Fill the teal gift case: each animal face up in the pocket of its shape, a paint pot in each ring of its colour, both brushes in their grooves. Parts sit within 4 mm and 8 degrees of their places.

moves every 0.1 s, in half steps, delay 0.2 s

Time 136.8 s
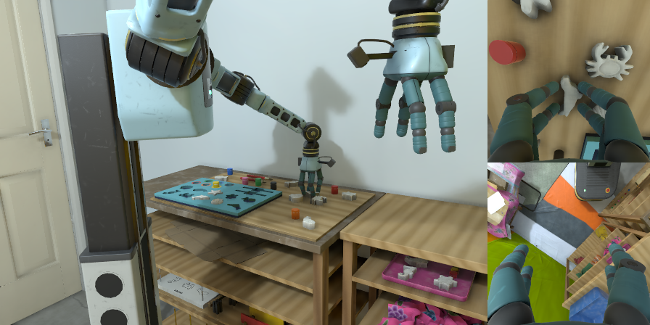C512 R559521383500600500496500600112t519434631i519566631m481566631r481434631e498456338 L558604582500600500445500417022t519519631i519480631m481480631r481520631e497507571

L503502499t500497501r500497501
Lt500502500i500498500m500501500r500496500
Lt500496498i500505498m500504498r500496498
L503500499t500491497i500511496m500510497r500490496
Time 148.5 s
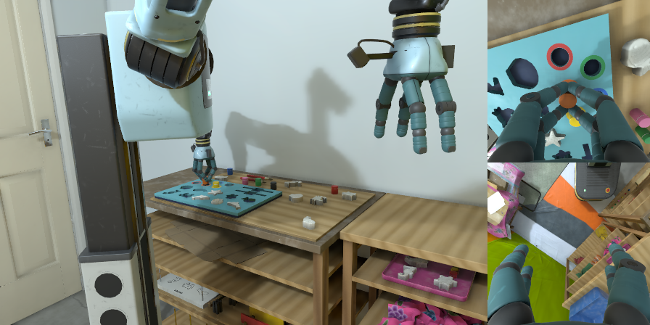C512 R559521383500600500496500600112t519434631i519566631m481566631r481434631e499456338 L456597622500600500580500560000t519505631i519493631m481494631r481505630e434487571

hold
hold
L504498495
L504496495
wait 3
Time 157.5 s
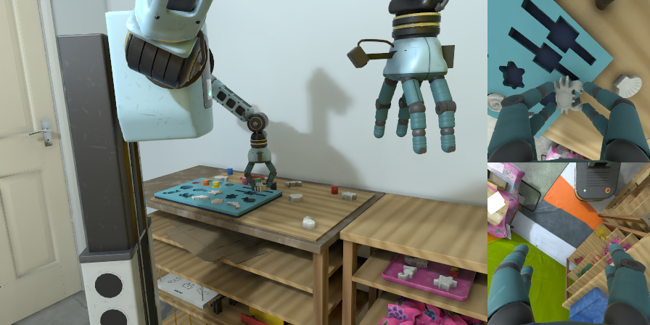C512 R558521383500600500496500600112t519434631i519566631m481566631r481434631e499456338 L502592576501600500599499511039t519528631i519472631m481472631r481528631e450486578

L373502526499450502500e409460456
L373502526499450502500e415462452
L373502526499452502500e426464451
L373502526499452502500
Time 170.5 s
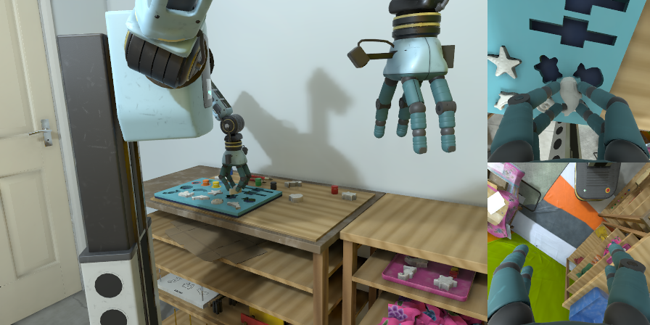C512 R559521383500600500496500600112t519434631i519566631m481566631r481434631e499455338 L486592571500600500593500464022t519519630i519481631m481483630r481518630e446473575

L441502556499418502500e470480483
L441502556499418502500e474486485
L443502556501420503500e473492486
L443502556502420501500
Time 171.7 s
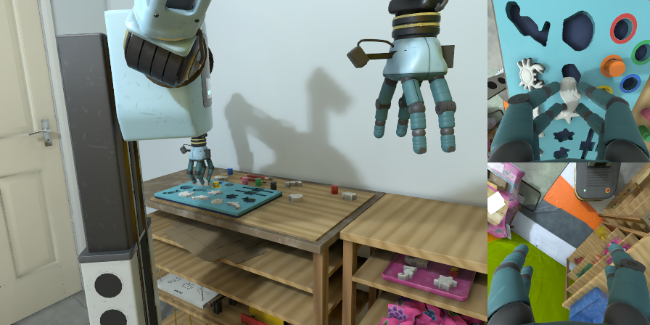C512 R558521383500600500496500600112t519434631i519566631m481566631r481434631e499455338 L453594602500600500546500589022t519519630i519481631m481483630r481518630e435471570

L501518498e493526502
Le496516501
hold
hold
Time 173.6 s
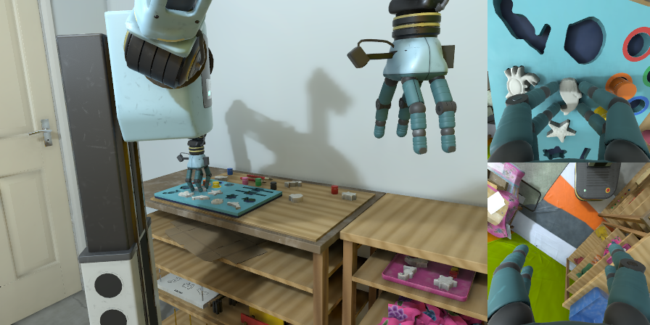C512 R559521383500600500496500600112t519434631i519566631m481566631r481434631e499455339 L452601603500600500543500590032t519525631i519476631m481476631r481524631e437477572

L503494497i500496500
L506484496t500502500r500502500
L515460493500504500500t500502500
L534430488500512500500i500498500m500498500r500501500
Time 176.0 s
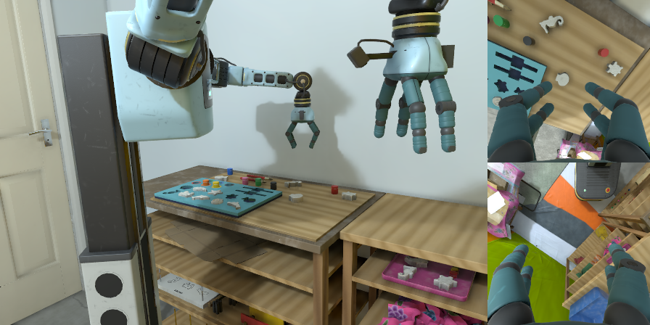C512 R559521383500600500496500600112t519434631i519566631m481566631r481434631e498456338 L557559580500600499595500469046t518531631i519469631m481469631r481531631e486499577

L630502466503550499500
L618502471503546497500
L592502479503536497500
L560502487503524497500
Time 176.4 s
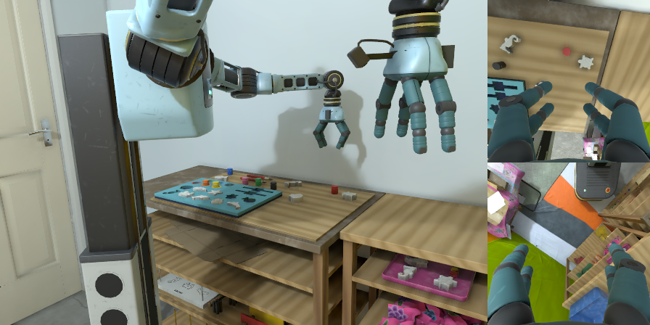C512 R559521383500600500496500600112t519434631i519566631m481566631r481434631e498455338 L583559573499600499578500437046t518531631i519469631m481469631r481531631e510504563

L532502494
hold
hold
hold
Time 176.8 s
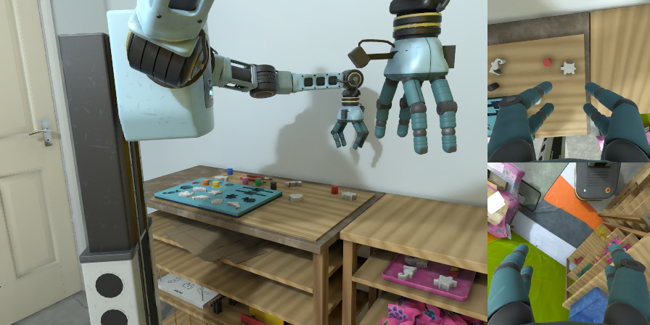C512 R559521383500600500496500600112t519434631i519566631m481566631r481434631e498455338 L591559571500600500571500429046t518531631i519469631m481469631r481531631e517502556

L504504499500500500500
hold
hold
hold
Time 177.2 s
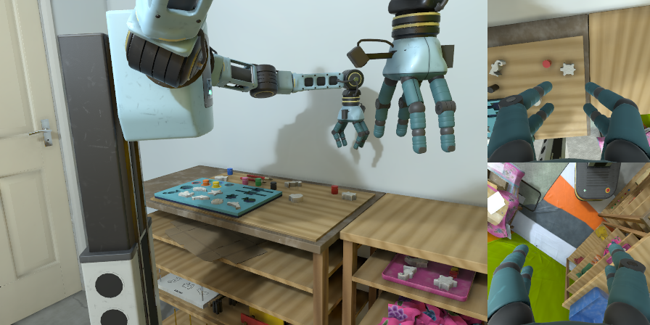C512 R559521383500600500496500600112t519434631i519566631m481566631r481434631e498455338 L591559572500600500571500429046t518531631i519469631m481469631r481531631e517502556

R503506499 L503506499
R503516499e499504504 L503514499e490512511
R503530497e499520504 L503528499e492526512
R505544498e497532503 L505544498e492540510
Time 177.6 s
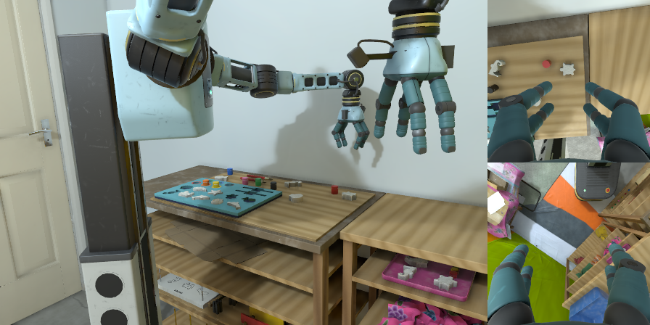C512 R558523383500600500496500600112t519434631i519566631m481566631r481434631e498456338 L591560572501600500571499429046t518531631i519469631m481469631r481531631e517503556

R505556498e499538504 L505556498e492548510
R505560498e499542504 L505560498e490550509
R503560497e499544504 L503560499e490552509
R503556499e499542504 L503554499e490550509
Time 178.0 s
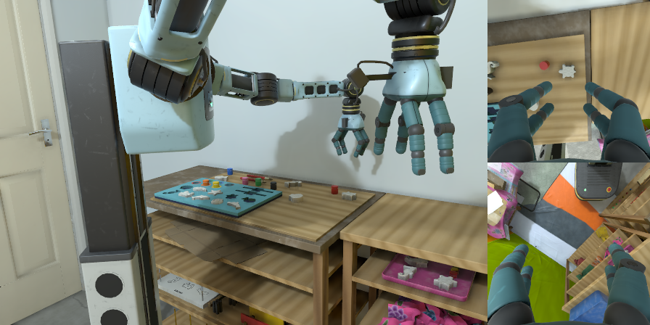C512 R559531383500600500496500600112t519434631i519566631m481566631r481434631e499464338 L591569571500600500571500429046t518531631i519469631m481469631r481531631e517511556

R503550499e497538503 L503548499e490548511
R503548499e496538505 L503548499e490546509
R503548497e496538505 L503548499e492546510
R503550497e497540503 L503550499e492546510
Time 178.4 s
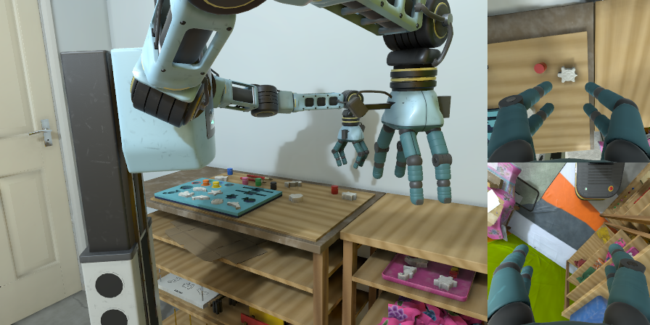C512 R559541383500600500496500600112t519434631i519566631m481566631r481434631e499473338 L591579572500600500571500429046t518531631i519469631m481469631r481531631e517520556

R503552497e499540504 L503550499e492546510
R503550499e499538504 L503548499e492546510
R503548499e498536506 L503548499e492544510
R503548499e498538506 L503548499e492546510
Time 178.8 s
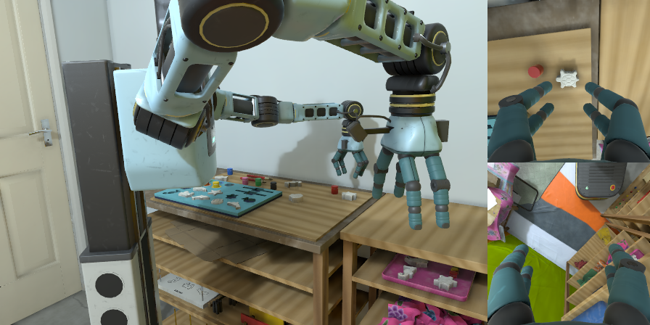C512 R559550383500600500496500600112t519434631i519566631m481566631r481434631e499482338 L591588572500600500571500429046t518531631i519469631m481469631r481531631e517529556

R503546497e496540505 L503546499e492546510
R503538497e496538505 L503538497e492544512
R505526498e496522505 L503524497e492528510
Re498506506
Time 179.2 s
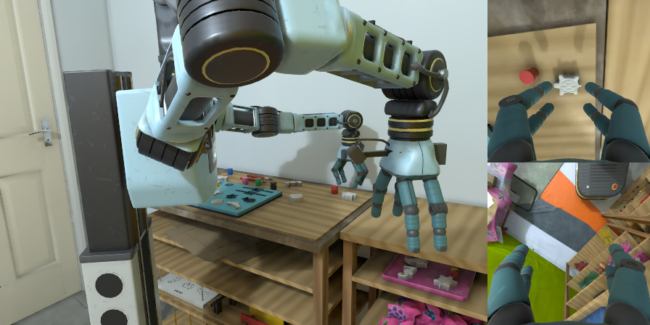C512 R559557383500600500496500600112t519434631i519566631m481566631r481434631e498491338 L591595572500600500571500429046t518531631i519469631m481469631r481531631e517538557

R503506499
hold
hold
hold
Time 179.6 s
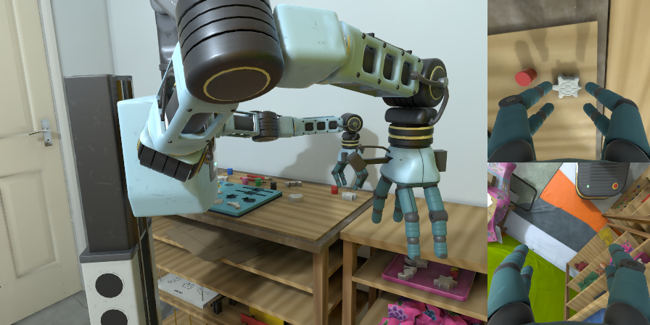C512 R559558383500600500496500600112t519434631i519566631m481566631r481434631e498492338 L591596571501600500571499429046t518531631i519469631m481469631r481531631e517539557

L504516499
L504526501
L504536501
L503538499
L503532499
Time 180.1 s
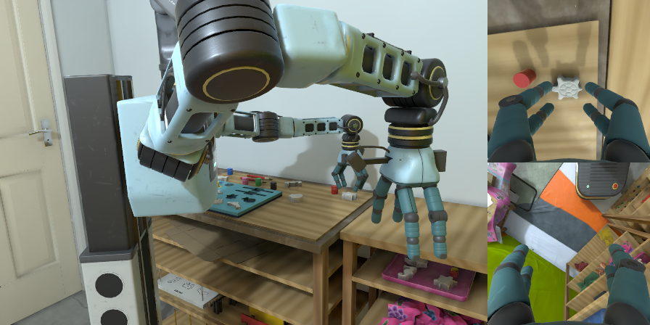C512 R559558383500600500496500600112t519434631i519566631m481566631r481434631e498492338 L591598572500600500571500429046t518531631i519469631m481469631r481531631e517540556

L503524499t500496501i500505500m500504501r500496501
L503516499
Lt500495500i500505499m500505500r500495500
L503506499t500495500i500506500m500505500r500495500
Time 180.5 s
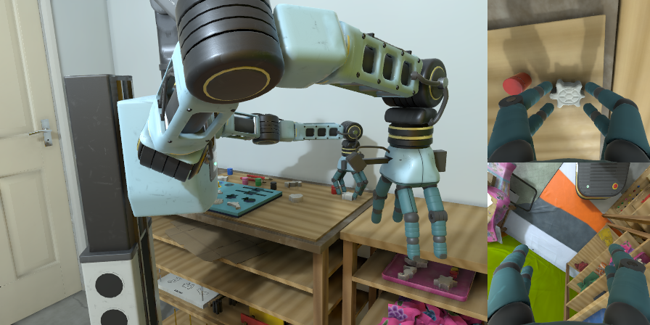C512 R559558383500600500496500600112t519434631i519566631m481566631r481434631e498492338 L591603572500600500571500429043t518529631i519470631m481470631r481530631e518542555

Lt500498499i500503499m500503499r500497499
Lt500495499i500508498m500508498r500492498
Lt500491497i500514496m500514496r500486496
Lt500489497i500517495m500516495r500483495
L505500498
L503490497t500494498i500511497m500510497r500490497
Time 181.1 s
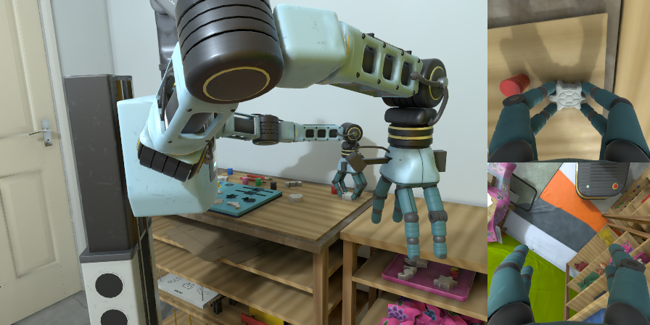C512 R559558383500600500496500600112t519434631i519566631m481566631r481434631e498492338 L591604572500600500571500429033t518524630i519475631m481475631r481525631e518542555

L501476498t500494499m500510498
L489454501500504500500
L474440502500508500500
L441450505500516500500
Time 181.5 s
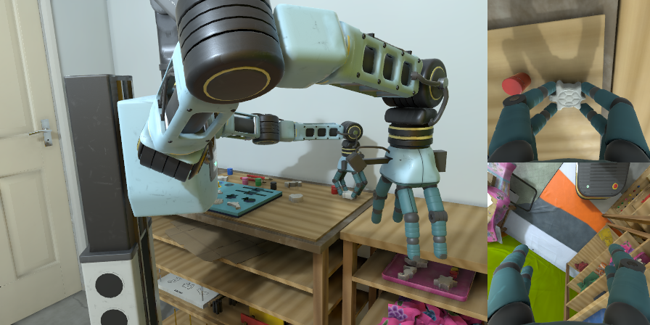C512 R559558383500600500496500600112t519434631i519566631m481566631r481434631e498492338 L591601572501600500571500429033t518524630i519475631m481475631r481525631e516541557

L407472506499524502500t500492498i500513497m500513497r500487497
L378490509499530502500t500491498i500515496m500514496r500485496
L361498510499534502500t500490497i500516495m500515495
L355502510499536504500r500484495
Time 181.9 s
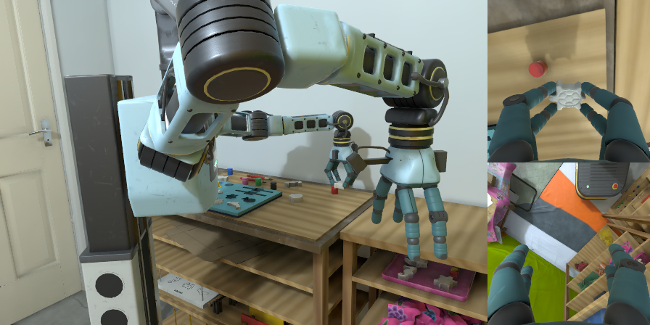C512 R559558383500600500496500600112t519434631i519566631m481566631r481434631e498492338 L579593573501600500562499422033t518524631i519475631m481476631r481525631e500539570

L354502507499538504500
L356502508499538504500
L356502508499536504500
L355502510499536504500
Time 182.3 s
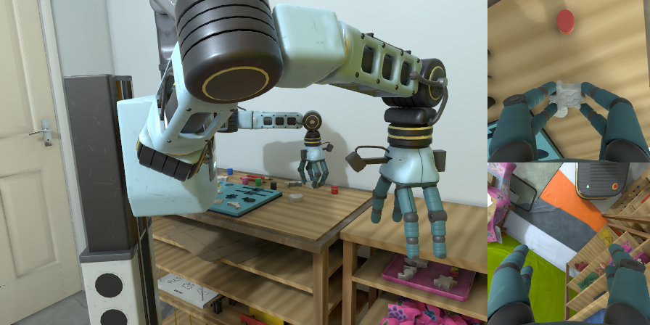C512 R559558383500600500496500600112t519434631i519566631m481566631r481434631e498493338 L552592575502600501543500410032t518524630i519476631m481476631r481525631e474528580

L353502509499536504500e369396476
L353502509497536503500
L356502508497536503500
L355502510499536504500
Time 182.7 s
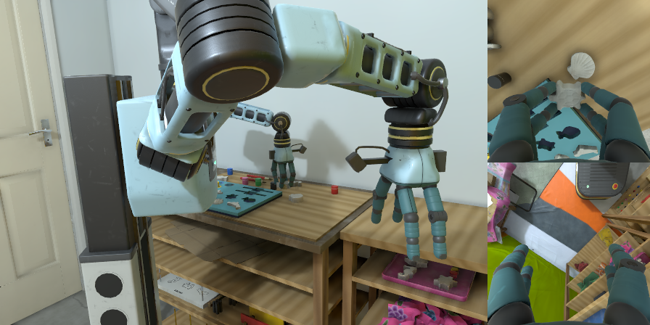C512 R559558383500600500496500600112t519434631i519566631m481566631r481434631e498492338 L525592576501600501521501402032t518524630i519475631m481476631r481525631e452510576

L358502508499536502500e391436424
L368506508499532502500e401452424
L386512505499528502500e422468431
L418524504499520502500
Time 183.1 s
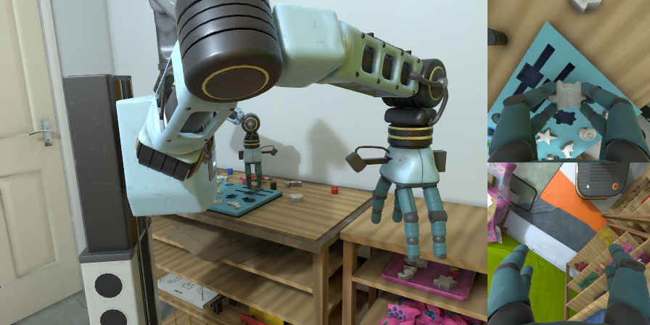C512 R559558383500600500496500600112t519434631i519566631m481566631r481434631e499492339 L498592578501600501498501400032t518524630i519475631m481476631r481525631e433497564

L453532501499514502500
L481530500
L496522501
L501512498
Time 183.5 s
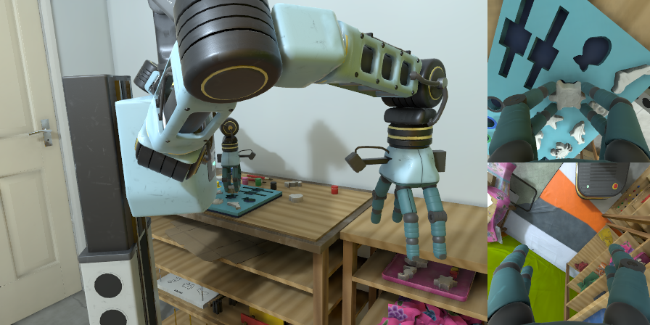C512 R558558383500600500496500600112t519434631i519566631m481566631r481434631e499492339 L484596579501600500486500401032t518524630i519475631m481476631r481525631e428495559

hold
hold
hold
hold
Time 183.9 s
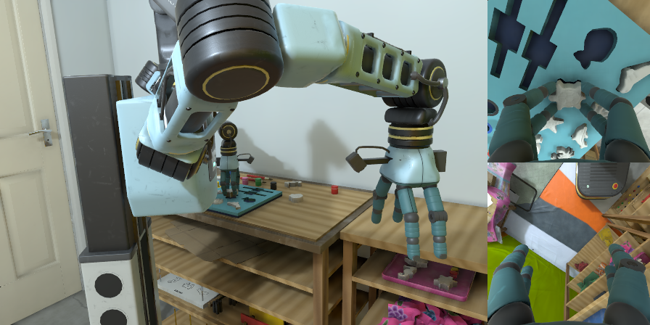C512 R559558383500600500496500600112t519434631i519566631m481566631r481434631e499492339 L484598579501600500486500401032t518524630i519475631m481476631r481525631e429495560

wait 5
L503502497
L503506497
L503510497
L503514497t500493498i500512496m500511497r500489497
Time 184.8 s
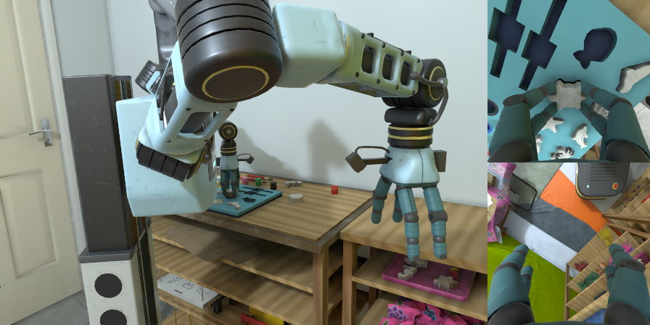C512 R559558383500600500496500600112t519434631i519566631m481566631r481434631e499492339 L484598579501600500486500401032t518524630i519475631m481476631r481525631e429496560

L503516497t500498499i500504499m500504499r500496499
L503514497t500501500i500499500m500499500r500501500
Lt500503500i500497500m500497500r500503500
Lt500504500i500496500m500496500r500504500
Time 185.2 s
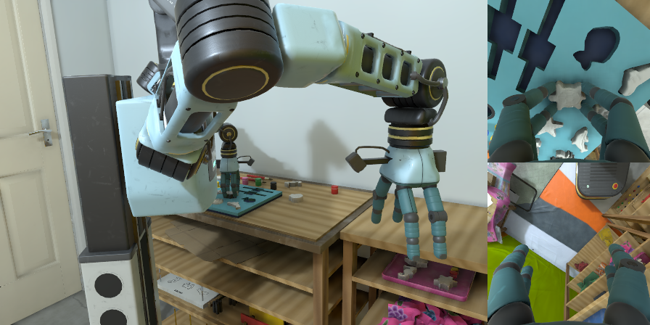C512 R559558383500600500496500600112t519434631i519566631m481566631r481434631e499492339 L484601579500600500486500401034t518525630i519475631m481475631r481526631e430496561

L503502497500502500500t500503500r500503500
hold
Lt500501500
L503500497m500499500
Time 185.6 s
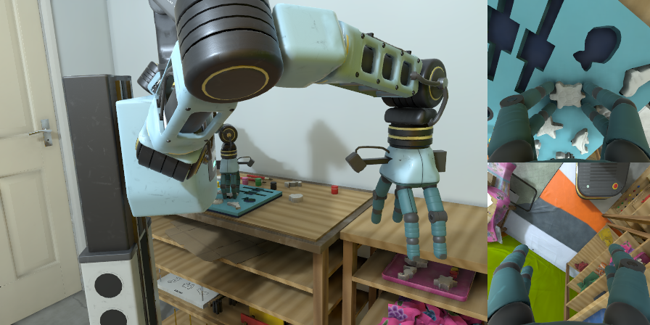C512 R559558383500600500496500600112t519434631i519566631m481566631r481434631e499492339 L484601579501600500485500401041t518529630i519471631m481471631r481529631e430496561

L503492497
L505480498t500495500i500505500m500505500r500495500
L518464498t500489500i500511500m500511500r500489500
L538454500i500511500
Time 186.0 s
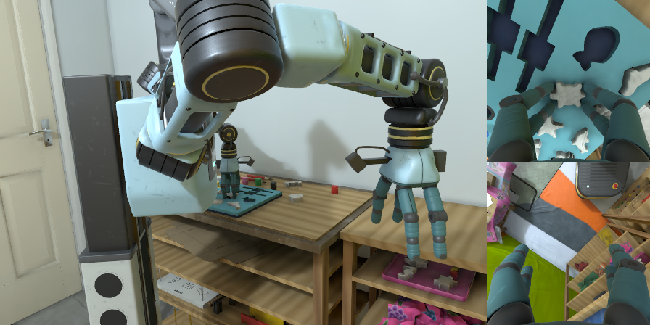C512 R559558383500600500496500600112t519434631i519566631m481566631r481434631e499492339 L484599579501600500485500401041t518528630i519471631m481471631r481529631e429496560

L571464503t500498500i500505499m500505499r500495499e518516523
L602482505t500498500i500503500m500503500r500497500e543536548
L624496509t500498500i500504499m500504499r500496499
L634502510t500493498i500510497m500510497r500490497
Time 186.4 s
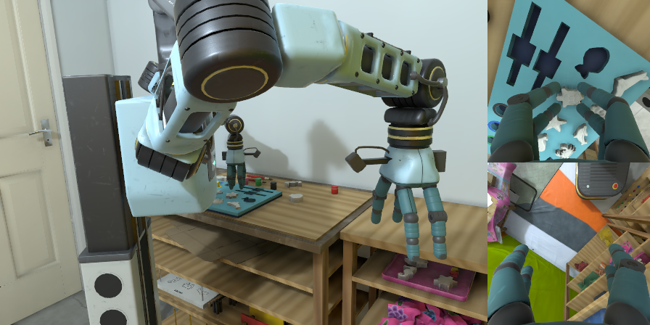C512 R558558383500600500496500600112t519434631i519566631m481566631r481434631e499492339 L497592580500600500485500401023t518520631i519481630m481481630r481519630e433498564

L637502507502498501500t500499500i500501500m500501500r500499500
L637502507t500497499i500506499m500506499r500494499
L637502507t500501501i500499501m500499501r500501501
L637502509501500498500t500496499i500506498m500506498r500494498
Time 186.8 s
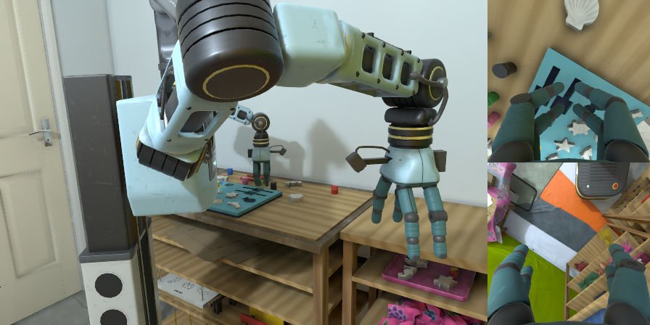C512 R559558383500600500496500600112t519434631i519566631m481566631r481434631e499492339 L519592582499600500486500401015t518516630i519485629m481485629r481515629e451509576

L637502509t500502502i500496502m500496502r500504502
L638502509t500502501
L638504509
L637504509m500497501
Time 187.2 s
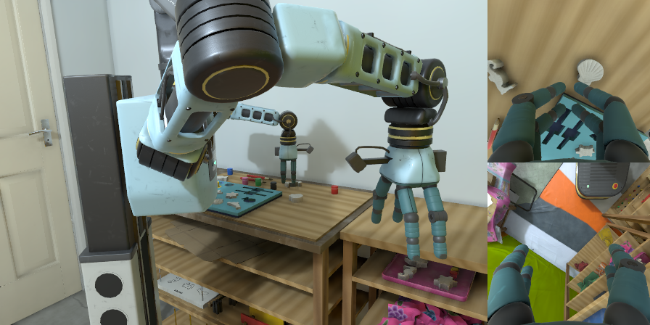C512 R559558383500600500496500600112t519434631i519566631m481566631r481434631e498492338 L544592585499600499486499401015t518517631i519485630m481486630r481515630e471525580

L637504509e621554461
L632508509
L618510509
L595514507
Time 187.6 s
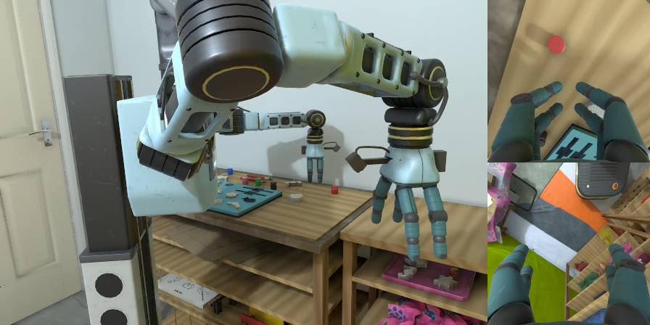C512 R559558383500600500496500600112t519434631i519566631m481566631r481434631e498493338 L571593587499600498486498401018t518518631i519483631m481483631r481517631e495537573

L562514504
L533510503
hold
L506504502
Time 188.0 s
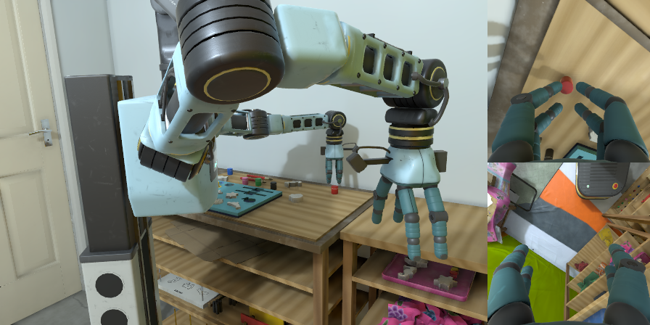C512 R559558383500600500496500600112t519434631i519566631m481566631r481434631e498493338 L581595588500600499486499401018t518518631i519483631m481483631r481517631e510538563

hold
hold
hold
L503514499500498500500
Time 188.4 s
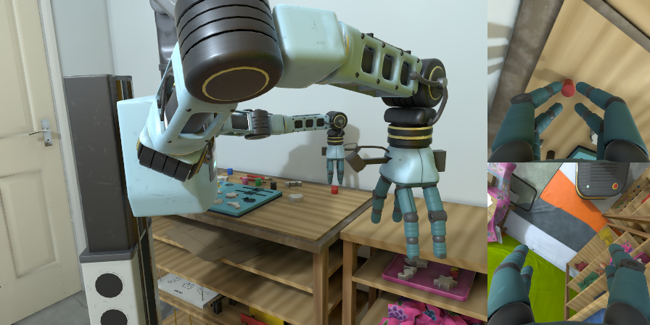C512 R559558383500600500496500600112t519434631i519566631m481566631r481434631e498493338 L582595588500600500486500401018t518518631i519483631m481483631r481517631e511538563

L501526498
L501536498
L502538501t500495500i500505500m500505500r500495500
L503530499
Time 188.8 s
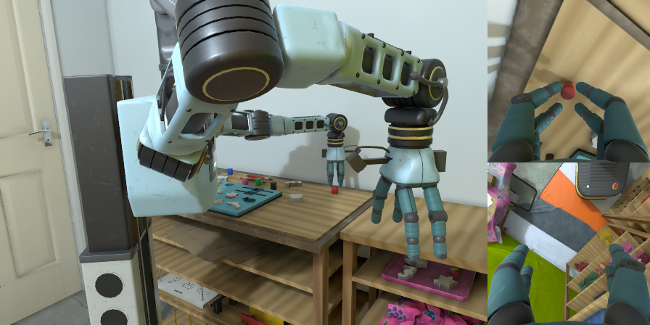C512 R559558383500600500496500600112t519434631i519566631m481566631r481434631e498493338 L582598588500600500486500401018t518518631i519483631m481483631r481517631e511539563

L503518499t500495500i500506500m500505500r500495500
Lt500495500i500506500m500505500r500495500
Lt500495500i500506500m500505500r500495500
Lt500495500i500506500m500505500r500495500
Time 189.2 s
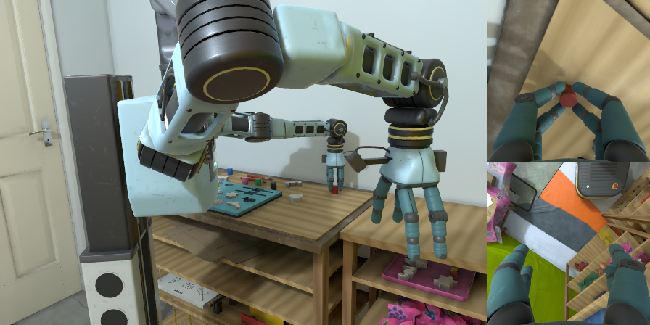C512 R559558383500600500496500600112t519434631i519566631m481566631r481434631e498493338 L582602589500600500486500401007t518512631i519489631m481488631r481512631e511541562

Lt500495500i500505500m500505500r500495500
Lt500497500i500502500m500503500r500497500
Lt500496498i500507497m500506497r500494497
L501492498t500493497i500512495m500511495r500488495
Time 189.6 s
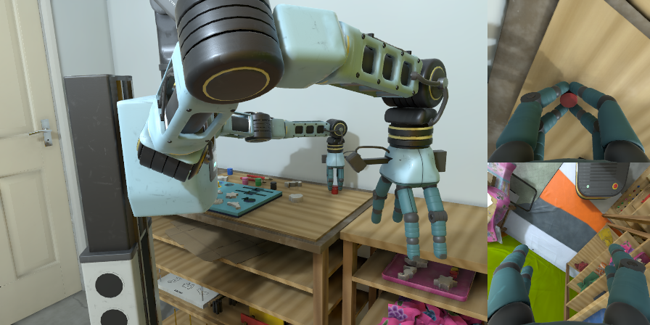C512 R559558383500600500496500600112t519434631i519566631m481566631r481434631e498493338 L582602589500600500486500401000t518507631i519493632m481492632r481507632e511541562

L501476498t500491495i500516492m500514493r500485493
L491452501t500491496i500515493
L477438507r500487494
L445448517t500493497i500513494m500512495r500489495
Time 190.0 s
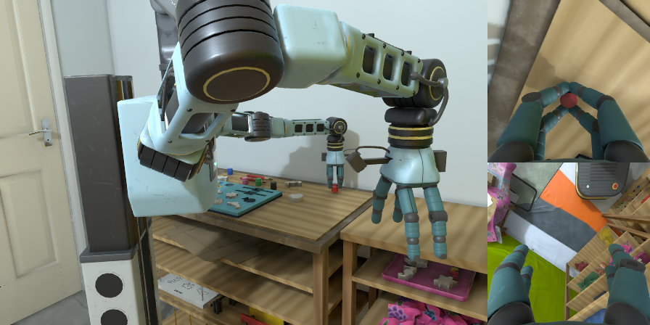C512 R559558383500600500496500600112t519434631i519566631m481566631r481434631e498493338 L581598589500600500486500401000t519506630i519495631m481494631r481505631e510539563

L414470528t500492496i500514493m500513494r500488494
L388488536
L374498541
L367500541
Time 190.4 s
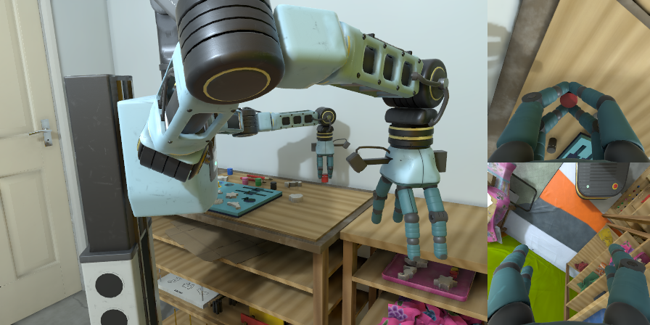C512 R559558383500600500496500600112t519434631i519566631m481566631r481434631e498493338 L564590594501600500486501401000t519506630i519495631m481494631r481505631e494536574

L366502541
L366500541
L365502543
L365500543
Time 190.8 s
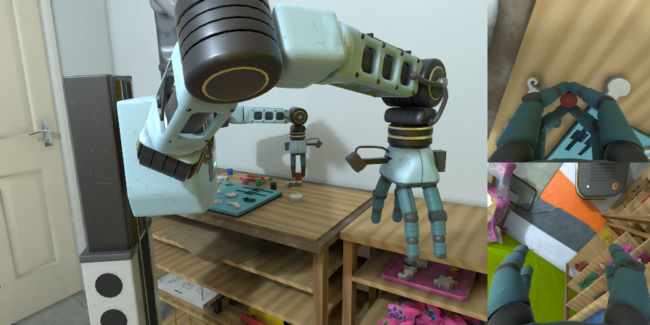C512 R559558383500600500496500600112t519434631i519566631m481566631r481434631e498493338 L543590601501600501486501401000t519506630i519495631m481494631r481505631e471525580

L365502543
L367502543e414436475
L367502543e419448470
L367500543e424460468
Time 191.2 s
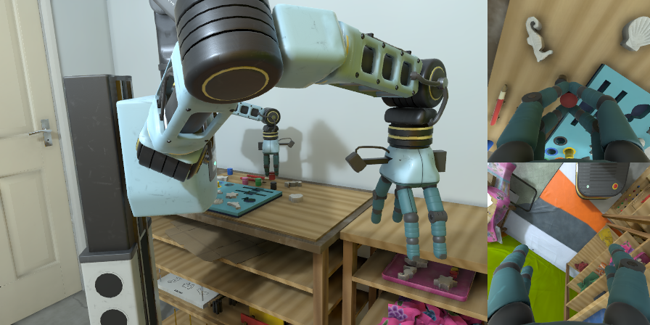C512 R559558383500600500496500600112t519434631i519566631m481566631r481434631e498492338 L514590609501600500486500401000t519506630i519495631m481494631r481505631e453510577

L367500543t500493497i500512494m500511495r500489495e431470468
L367500541t500494498i500511495m500510496r500491496e437478468
L367502541501500503500e443488470
L367502541t500493497i500512494m500511495r500489495
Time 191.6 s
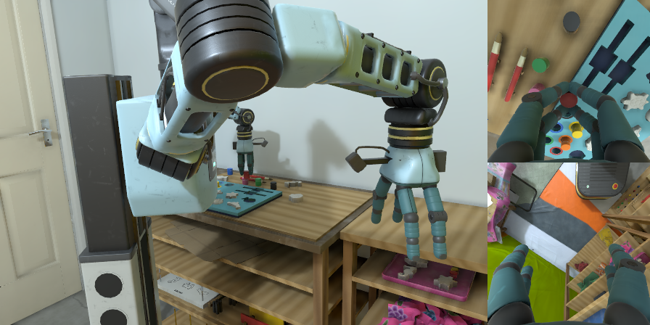C512 R559558383500600500496500600112t519434631i519566631m481566631r481434631e499492338 L492590616501600500486500401000t519506631i519495631m481494631r481506631e440503571

L367500541t500492496i500513493m500512494r500488494
L367500541t500491496i500514493m500513493r500487493
L370502540
L380506537
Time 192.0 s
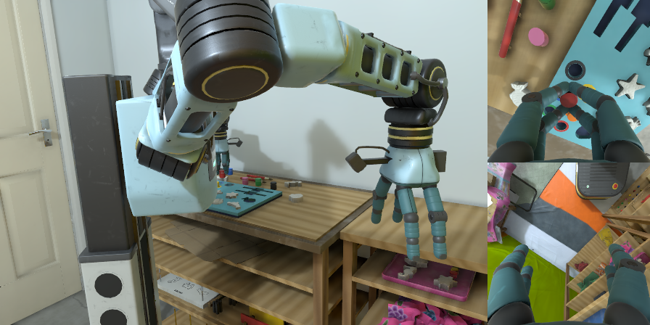C512 R559558383500600500496500600112t519434631i519566631m481566631r481434631e499492339 L464591625501600500486500401000t519506631i519495631m481494631r481506631e431502565

L397510530m500513494r500487494
L428520520
L460530512
L484528503
